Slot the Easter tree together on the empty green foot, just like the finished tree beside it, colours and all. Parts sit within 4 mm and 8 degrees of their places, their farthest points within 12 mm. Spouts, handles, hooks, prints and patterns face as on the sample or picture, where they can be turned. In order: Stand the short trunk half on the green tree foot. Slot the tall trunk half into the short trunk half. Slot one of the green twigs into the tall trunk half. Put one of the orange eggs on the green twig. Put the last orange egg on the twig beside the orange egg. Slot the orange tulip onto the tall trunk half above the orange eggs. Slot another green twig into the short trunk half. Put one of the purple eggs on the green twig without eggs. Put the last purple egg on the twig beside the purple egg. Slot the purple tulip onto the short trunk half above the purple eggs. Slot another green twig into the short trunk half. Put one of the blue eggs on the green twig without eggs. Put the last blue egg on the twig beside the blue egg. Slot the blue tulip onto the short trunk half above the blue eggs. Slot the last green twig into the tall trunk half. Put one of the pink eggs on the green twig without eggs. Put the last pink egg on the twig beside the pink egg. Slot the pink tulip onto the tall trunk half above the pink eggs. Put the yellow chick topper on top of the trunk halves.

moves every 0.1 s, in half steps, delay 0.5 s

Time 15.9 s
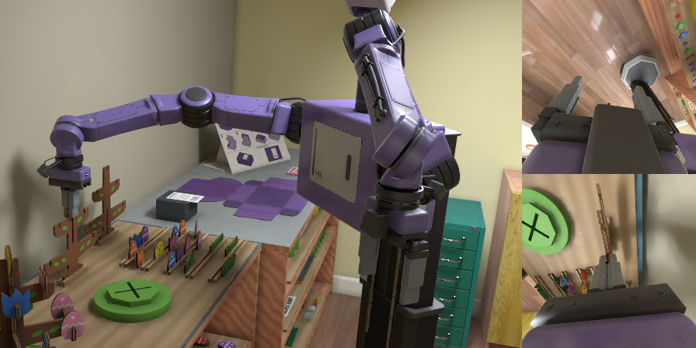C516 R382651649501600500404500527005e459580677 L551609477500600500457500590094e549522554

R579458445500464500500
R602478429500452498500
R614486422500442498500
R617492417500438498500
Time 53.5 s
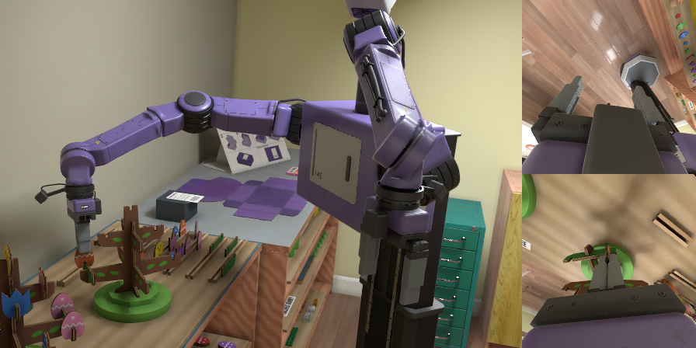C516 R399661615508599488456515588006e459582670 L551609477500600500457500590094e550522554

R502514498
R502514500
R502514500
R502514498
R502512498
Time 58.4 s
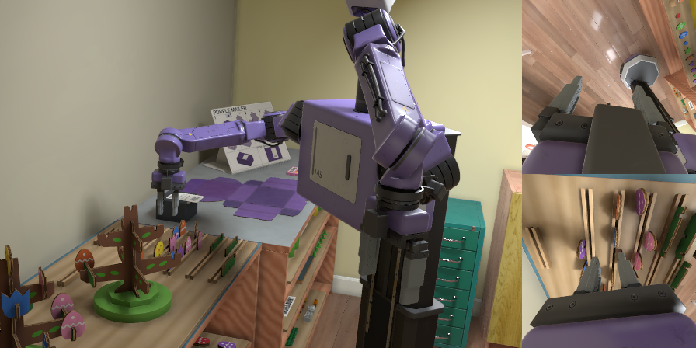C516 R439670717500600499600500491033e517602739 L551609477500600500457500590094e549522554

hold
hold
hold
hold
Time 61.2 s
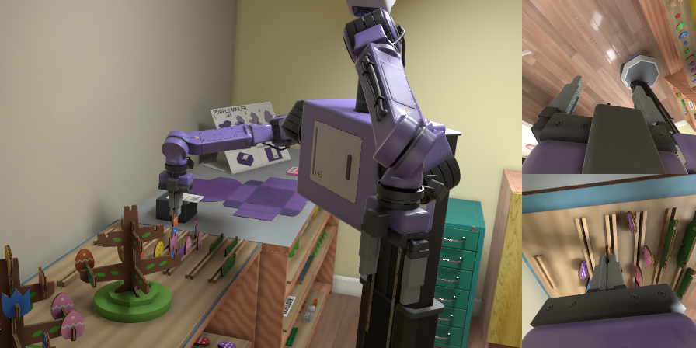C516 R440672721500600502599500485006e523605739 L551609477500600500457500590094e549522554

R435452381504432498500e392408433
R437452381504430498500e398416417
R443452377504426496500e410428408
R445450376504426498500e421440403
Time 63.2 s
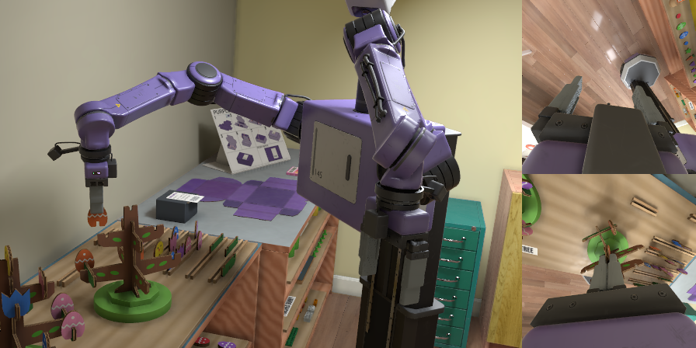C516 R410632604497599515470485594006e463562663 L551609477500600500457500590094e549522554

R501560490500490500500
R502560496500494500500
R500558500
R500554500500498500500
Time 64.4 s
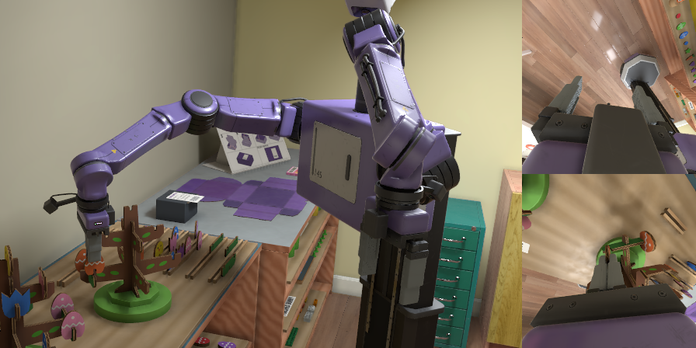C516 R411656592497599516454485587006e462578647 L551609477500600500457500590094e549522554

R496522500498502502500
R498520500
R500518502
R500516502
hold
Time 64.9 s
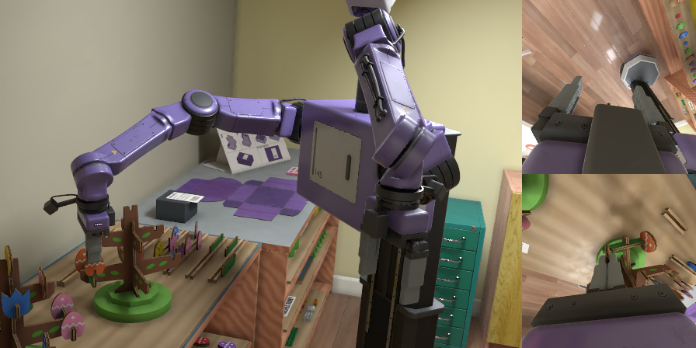C516 R411656592497599515454485587006e462578647 L551609477500600500457500590094e549522554

hold
hold
R498506502504500500500
R498508502506500497500
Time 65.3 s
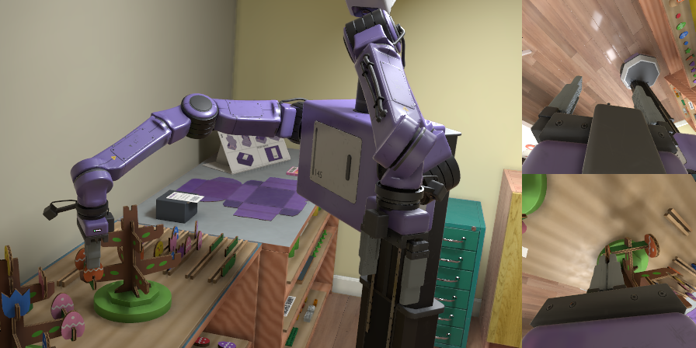C516 R410660592496599515455485588006e462580647 L551609477500600500457500590094e549522554

R498512502
R500514502
R500516504
R501516506
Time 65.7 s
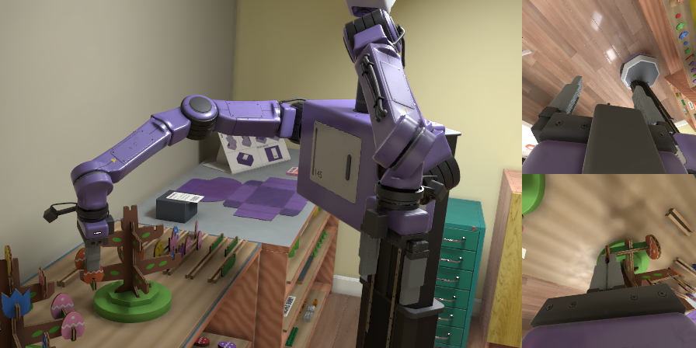C516 R410661593496599515455485588006e462581647 L551609477500600500457500590094e549522554

R500514504
R500512504
hold
hold
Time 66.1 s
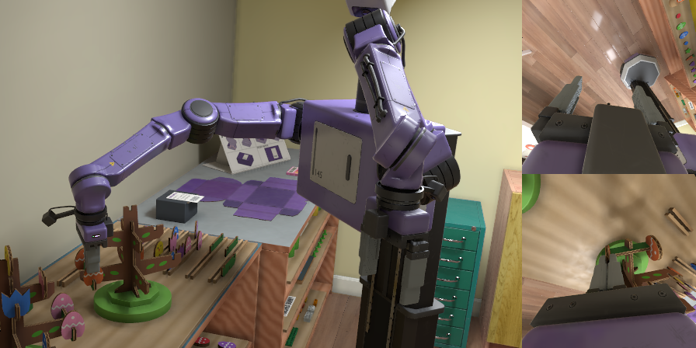C516 R410663593497598517455483588006e463583644 L551609477500600500457500590094e549522554

R498502504494500497500
R497498506485502493500
R497496506481502492500
R497494506481502492500
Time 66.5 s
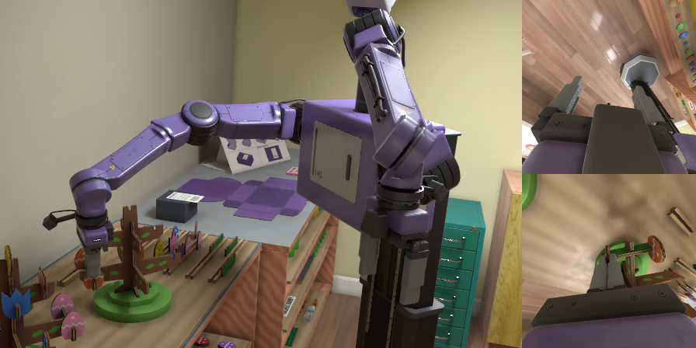C516 R410665593497598517455483588006e463584645 L551609477500600500457500590094e549522554

R497492506483502493500
R498492504488502497500
R498494502
hold
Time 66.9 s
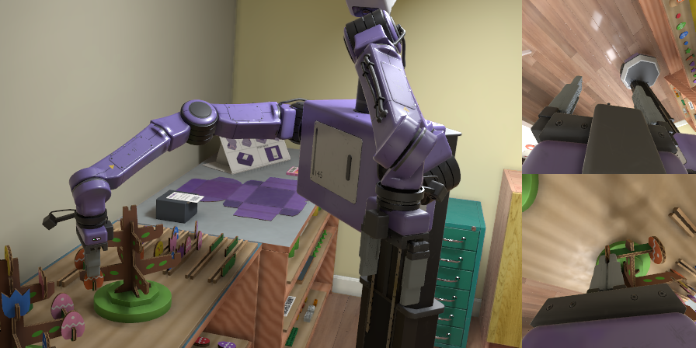C516 R410665594498599513455487588006e462584647 L551609476500600500457500590094e549522554

hold
R500498500
hold
R500498500500500498500
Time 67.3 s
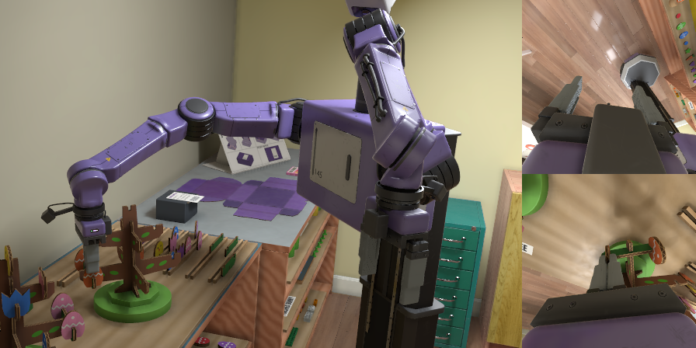C516 R409664595502600503455499590006e460583653 L551609477500600500457500590094e549522554

hold
hold
hold
R500500500500500500519
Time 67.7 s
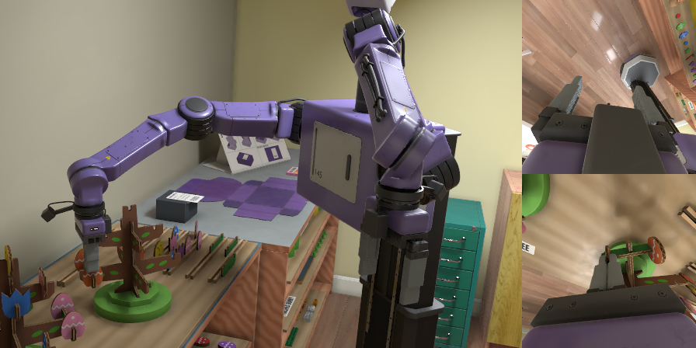C516 R409663595502600502456499590006e460583654 L551609477500600500457500590094e549522554

hold
hold
hold
R502492500
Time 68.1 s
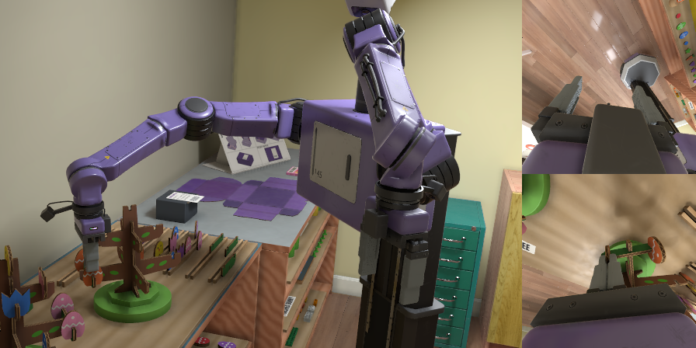C516 R409663595503600502456500590006e460583654 L551609477500600500457500590094e549522554

R502478500
R496456504500498502500
R489434509500496500500
R468432529500490500508
R442450553498482500500
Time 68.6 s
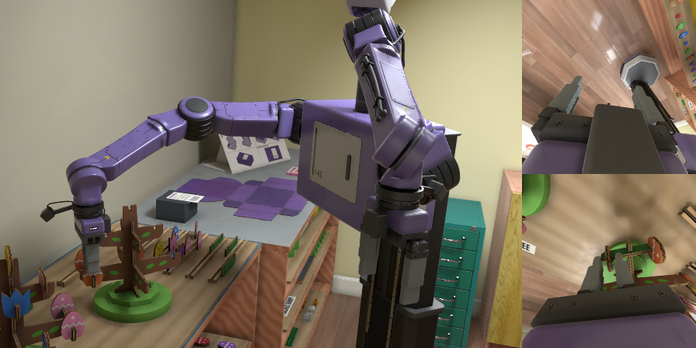C516 R409663595503600502456500590025e460583654 L551609477500600500457500590094e549522554

R429480585498474500500
R435504610498466500500
R461522628498458500500
R498532635498454500500
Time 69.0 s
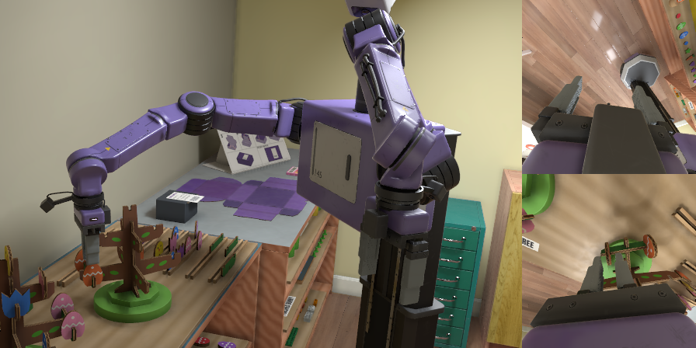C516 R408656595503600502455499589025e460579655 L551609477500600500457500590094e549522554

R532536634498452502500
R555538628498450502500
R567540623498448500500
R573542618500450500500
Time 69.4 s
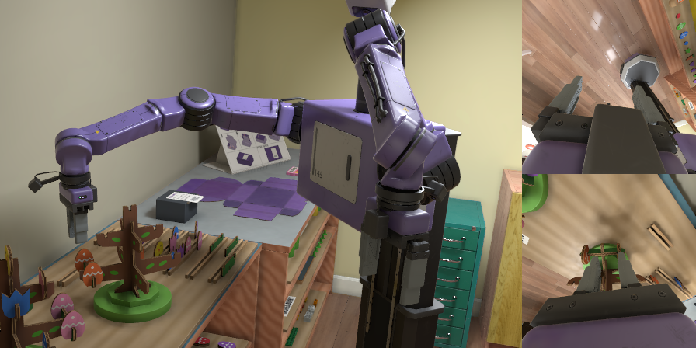C516 R397650609502600501441500581033e459578660 L551609477500600500457500590094e549522554

R575542618500454500500
R576542616500458500500
R570540608500464500500
R560540591500472500500
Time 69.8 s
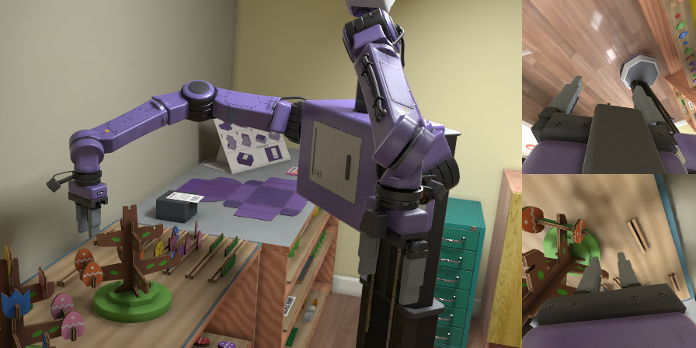C516 R400657634501600500419500559033e461576685 L551609477500600500457500590094e549522554

R544542568500482498500
R530550546502488498500
R516548527
R507536511
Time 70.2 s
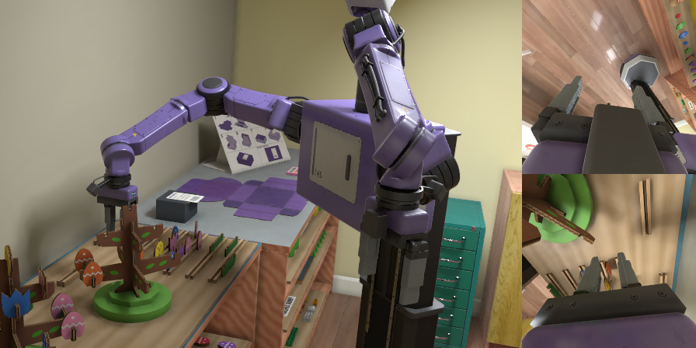C516 R413665657500600500405500531033e471577709 L551609477500600500457500590094e549522554

R500518504500500500500
hold
hold
hold
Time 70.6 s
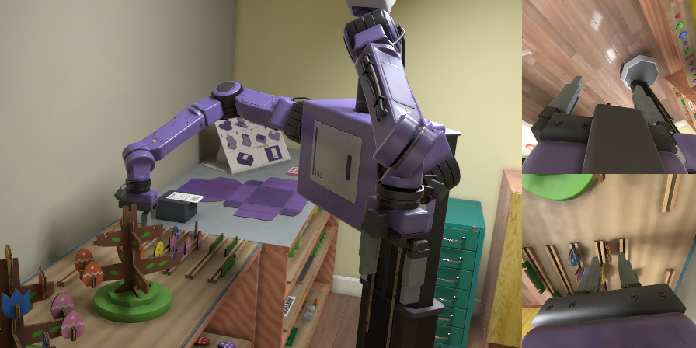C516 R423673671500600500401500517033e480581720 L551609477500600500457500590094e549522554

R500512498
R498524498
R498536498
R498538498
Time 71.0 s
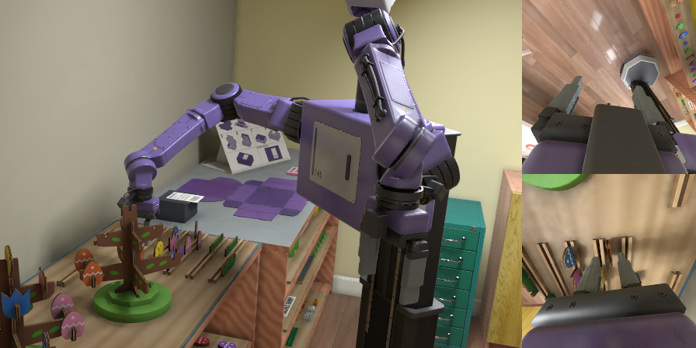C516 R423678672500600500401500516033e479582720 L551609477500600500457500590094e549522554

R500532500
R500520500
hold
R500502500500498502468
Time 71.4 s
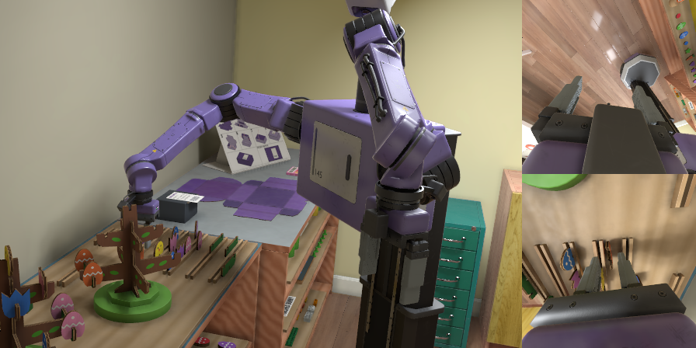C516 R423680672500600500401500516033e478582719 L551609477500600500457500590094e549522554

hold
R500500500500500500500
hold
R500498500
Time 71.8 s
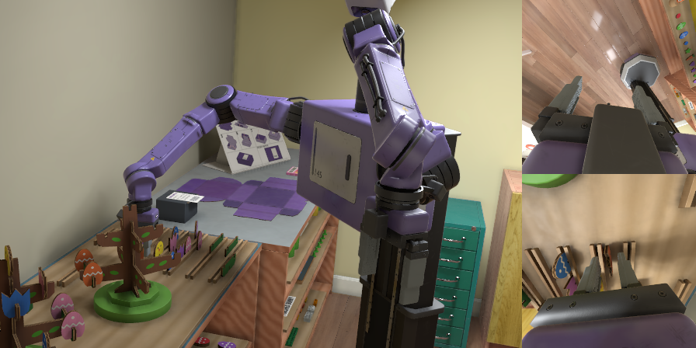C516 R423686672501600500401501516033e476584717 L551609477500600500457500590094e549522554

R500486500
R500466498
R493436489500496500500
R486412475500492500500
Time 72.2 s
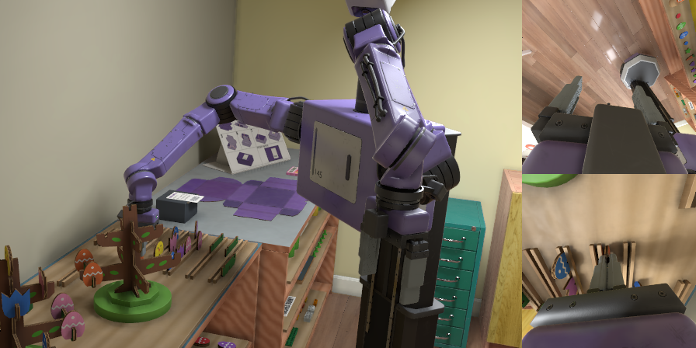C516 R423686672500600500401500515006e476584717 L551609477500600500457500590094e549522554

R467404449500484498500
R449408424502478498500
R441414403502470498500
R443416395502466498500
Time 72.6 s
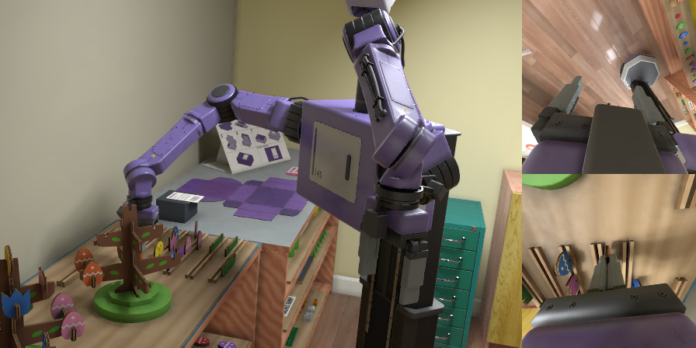C516 R423682672500600500401500515006e477583718 L551609477500600500457500590094e549522554

R454416390500464498500
R466416389500464498500
R482416387500464498500
R496416386500464498500
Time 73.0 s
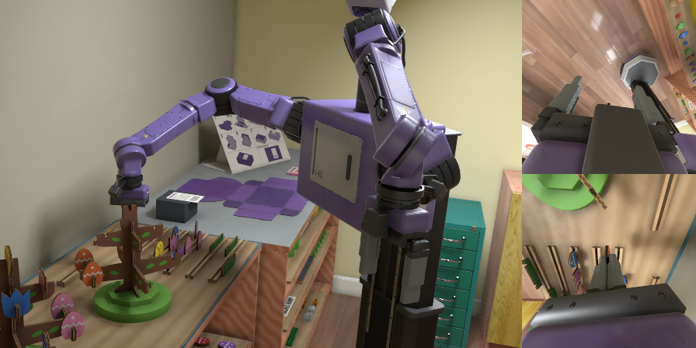C516 R416665661501600500400501504006e475578714 L551609477500600500457500590094e549522554

R510418385500466498500
R522422386500470498500
R525436399500478498500
R525454418498486498500
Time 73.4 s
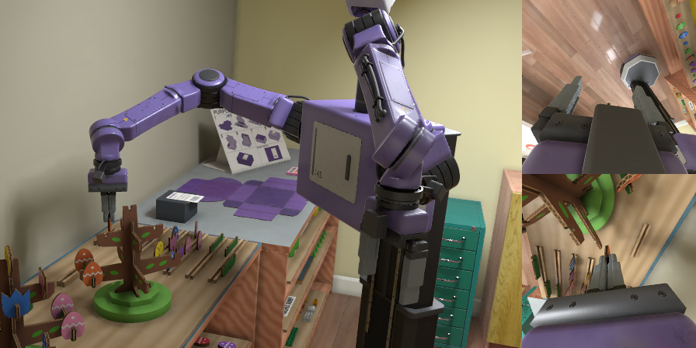C516 R408649641502600501402502481006e466570697 L551609477500600500457500590094e549522554

R517488444498492498500
R509514465500494500500
R503526484500496500500
R499520494
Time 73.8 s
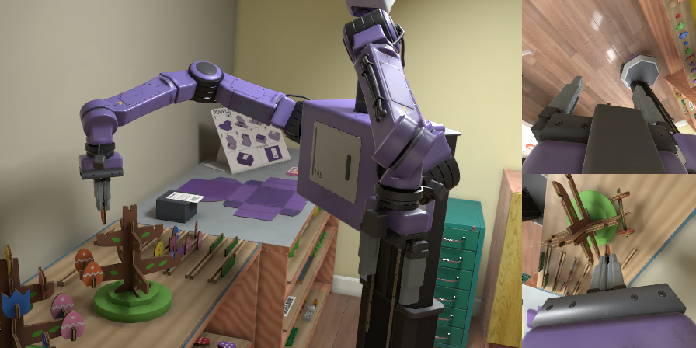C516 R410634619503600502408504460006e463563682 L551609477500600500457500590094e549522554

R500510500
R502506502
hold
hold
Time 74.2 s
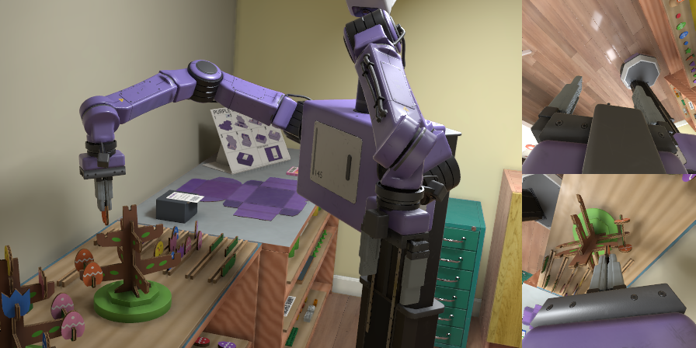C516 R413632609504600502411505455006e462562673 L551609477500600500457500590094e549522554

hold
R498508500500502500500
R498516502
R500520502500502502500
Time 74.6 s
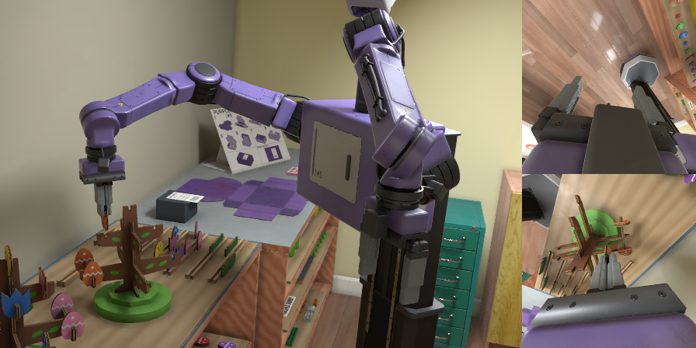C516 R413634608504600502411504455006e462563672 L551609477500600500457500590094e549522554

R500518500
R502518500
R502518500
R502520500
R500522502
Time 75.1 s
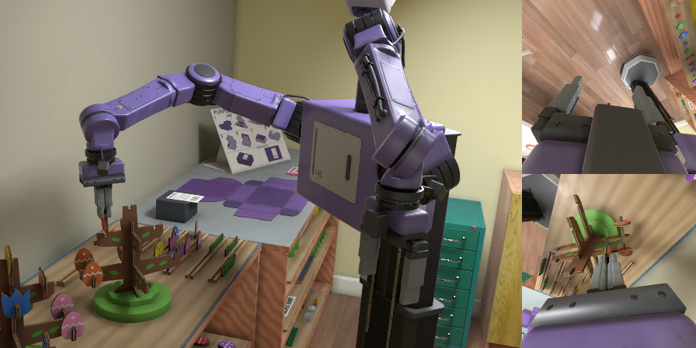C516 R413636608504600502411504455006e462564672 L551609477500600500457500590094e549522554

R502522502
R504520504
R508518503498500502500
R510516505498500504500
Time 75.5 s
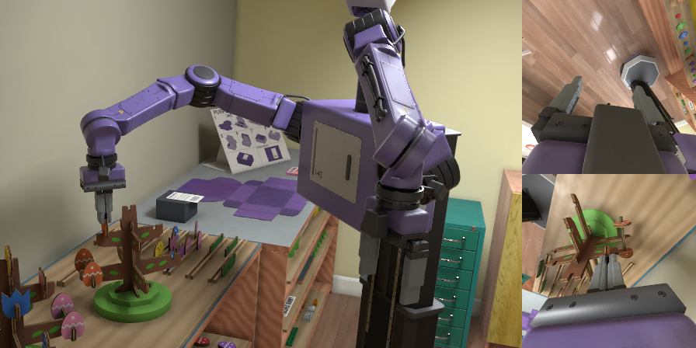C516 R413639608503600502410503456006e461565673 L551609477500600500457500590094e549522554

R512512505498500504500
R511508507498500504500
R508508505
hold
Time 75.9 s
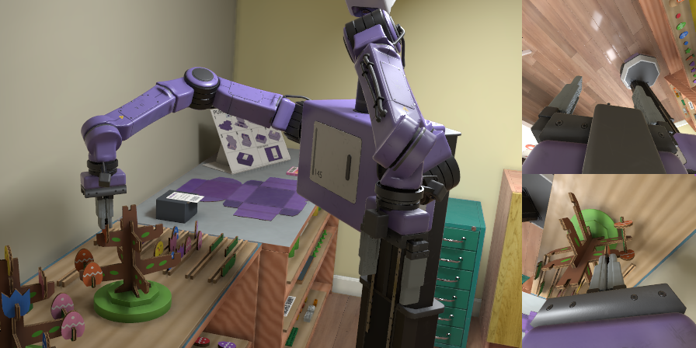C516 R414642609503600502410503456006e461567673 L551609477500600500457500590094e549522554

R500504502
R500502500
R500500500
hold
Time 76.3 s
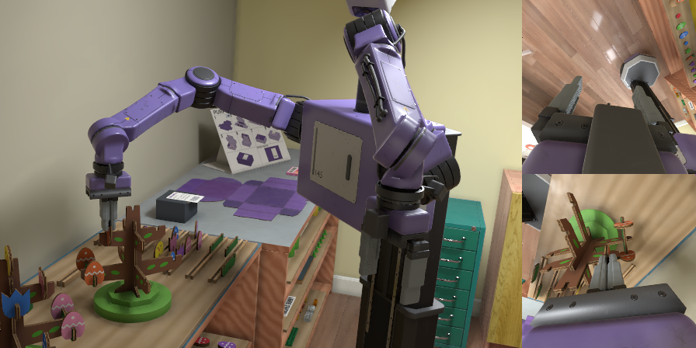C516 R416643609499600500410499456006e461566676 L551609477500600500457500590094e549522554

hold
R500500500500500500518
hold
hold
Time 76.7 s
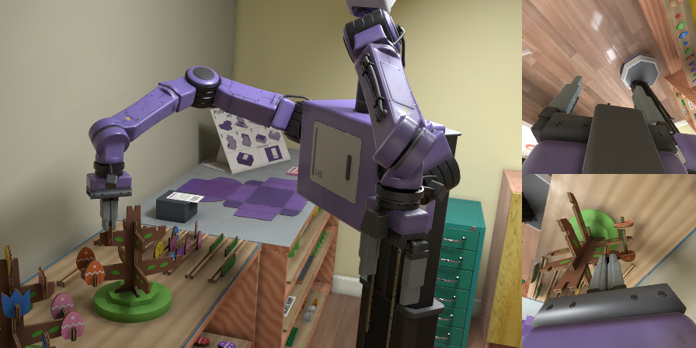C516 R416643609499600500410499456006e461566677 L551609477500600500457500590094e549522554

hold
R500492500
R500476500
R500448502
R502418504
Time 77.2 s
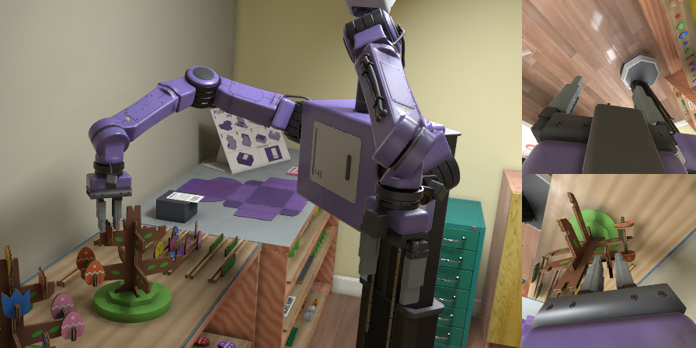C516 R416643609499600500410499456024e461566676 L551609477500600500457500590094e549522554

R510408517498504500500
R524424540498506500500
R540462571498510500508
R555502598498514500500
R564534613496518500500
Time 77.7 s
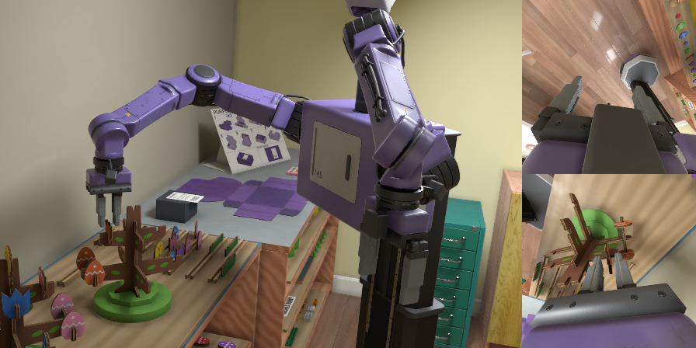C516 R416639609499600500410499456024e462564677 L551609477500600500457500590094e549522554

R567556619496520498500
R568564616496522498500
R568568614496524498500
R568568612494526499500
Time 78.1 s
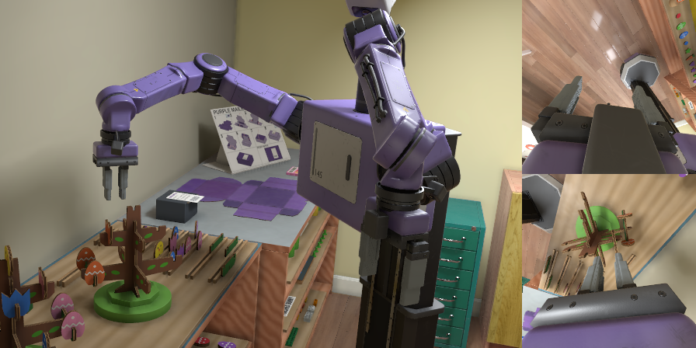C516 R419625616499600499409498459031e466558686 L551609476500600500457500590094e549522554

R568570612494528499500
R568570612494528499500
R568570612494528499500e640652568
R568570612494528499500
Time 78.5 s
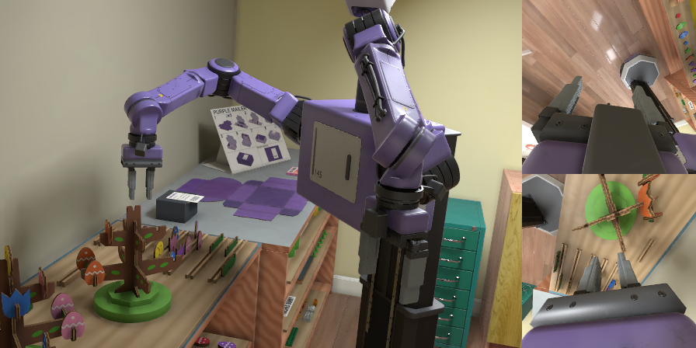C516 R431633638498600496404497471032e475564711 L551609477500600500457500590094e549522554

R568568614496528496500
R568568616496528496500
R568568616498526496500
R569568618498524498500
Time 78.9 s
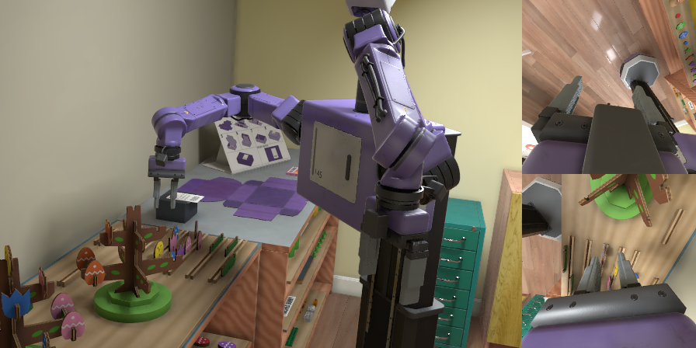C516 R443646659497600491401496488032e494586732 L551609477500600500457500590094e549522554

R569568618498522498500e633492484
R566568615498520496500e608462491
R562564609498516496500e580440497
R552556594498512498500e552440499
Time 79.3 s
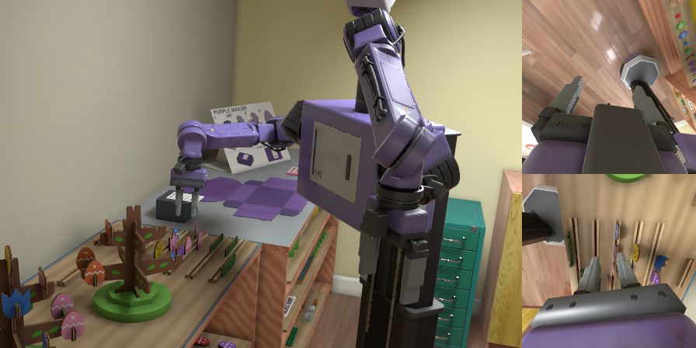C516 R456658680496599487400497506032e524608738 L551609477500600500457500590094e549522554

R541548573500508500500e528444504
R526538546500506500500e507460505
R512528521e495474507
R503516506e490488505
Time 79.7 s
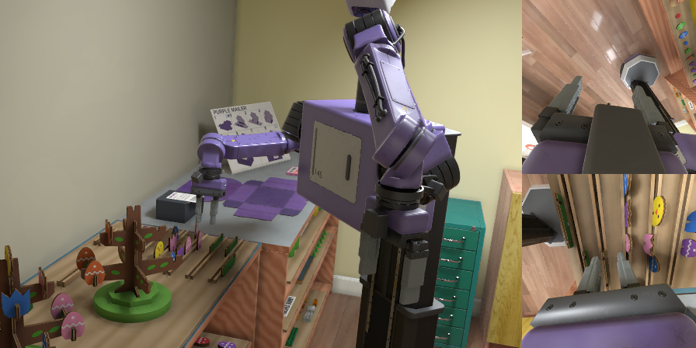C516 R468671701496599484402499520032e550608736 L551609477500600500457500590094e549522554

Re492490505
hold
hold
hold
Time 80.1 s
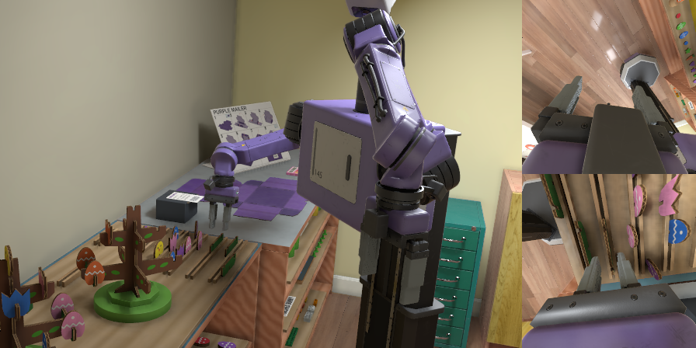C516 R476681716495598483403500526032e557598736 L551609477500600500457500590094e549522554

R500510500
R500522502e486496505
R500532502e479492508
R498532502e473486510
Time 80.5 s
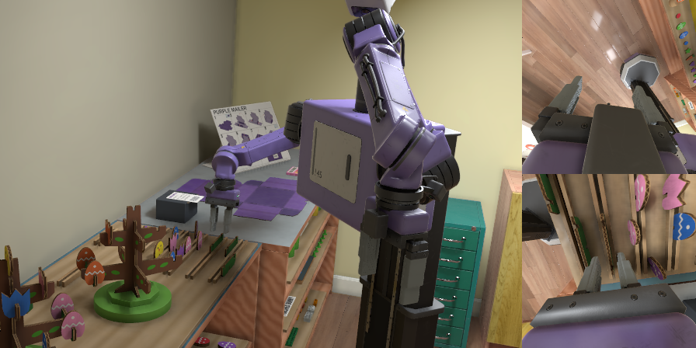C516 R477683717495598483404500527032e556596737 L551609477500600500457500590094e549522554

R500526500e475488508
R500516500e485486507
hold
R500502500500500500468
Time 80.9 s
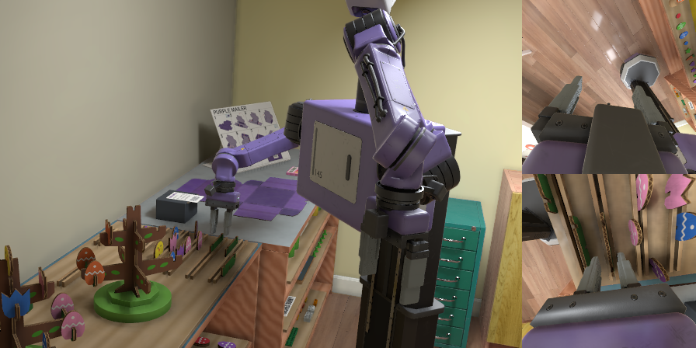C516 R477685717495598483404500527032e555596738 L551609477500600500457500590094e549522554

hold
hold
hold
R500498500
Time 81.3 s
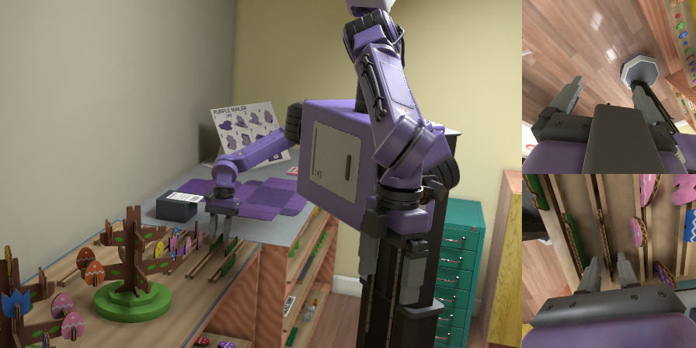C516 R476690717495598483404500527032e550593739 L551609477500600500457500590094e549522554

R500484500
R500468498
R491454487500502500500
R479448472502506500500
R457448442502514500500
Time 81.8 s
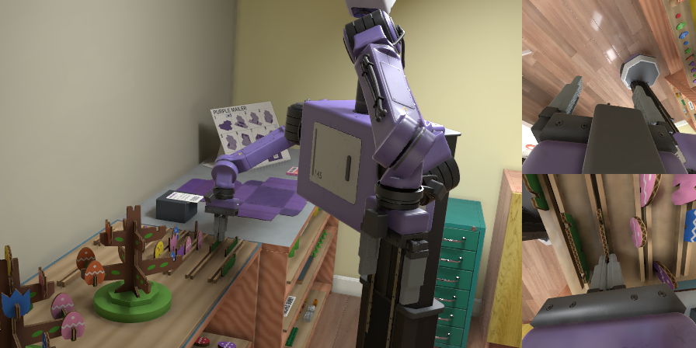C516 R476690717496598483404500527005e550593739 L551609477500600500457500590094e549522554

R436450415502520498500
R423454396500528498500
R416454389500534500500
R416456387502540500500
